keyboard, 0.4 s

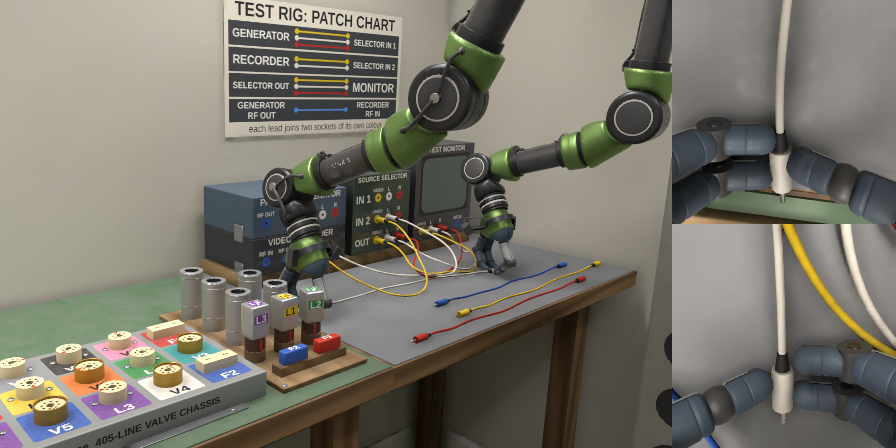R 369 414 1396, 4 100 7, -35 -5 94, 10, tips 0 -15 127, 12 14 130, -12 11 131. L -53 417 1106, -9 100 0, 68 6 -73, 5, tips 0 10 124, 12 -13 127, -12 -12 128. Base. Camera 413, 1 21 98, 100 -3 0

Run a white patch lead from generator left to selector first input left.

R> thumb 0 -4 -1 index 0 -4 -1 middle 0 4 0 L> x5 index 0 1 1
